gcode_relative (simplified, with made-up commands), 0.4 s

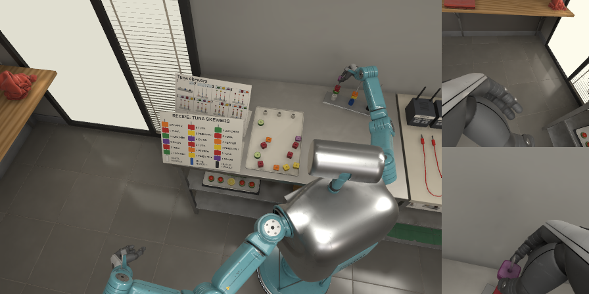R 626 -581 187, 36 28 -89, 61 -79 0, 14, tips 15 26 124, 15 68 125, 6 44 66. L 218 684 340, 37 -64 -67, -52 -74 42, 36, tips 15 -21 125, 21 -72 126, 4 -72 125. Base. Camera -176 470 1433, 49 -19 -85, -45 -89 -6

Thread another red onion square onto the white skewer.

T1 G91 G1 X-0.5 Y0.3 Z-47.7 A0.0 B0.0 C0.0 S0.0
